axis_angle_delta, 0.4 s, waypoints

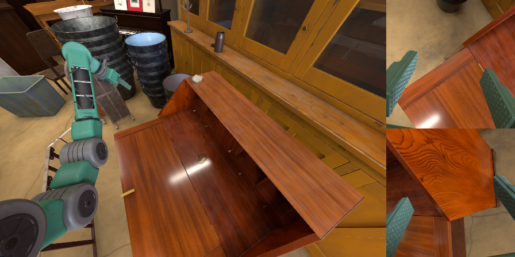R 303 -332 1055, 61 31 -73, -7 -90 -44, 104. L 371 796 1151, 44 24 -86, 47 -88 0, 80. Base. Head 49 52. Camera 249 57 1574, 41 46 -79, 75 -66 0

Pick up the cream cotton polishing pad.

right position: 0.1 0.0 0.0; rotation: -0.75 0.65 0.13 0.1
left position: 0.0 0.0 0.0; rotation: 0.52 -0.81 0.28 0.1
base: 7.3 1.7 -12.4
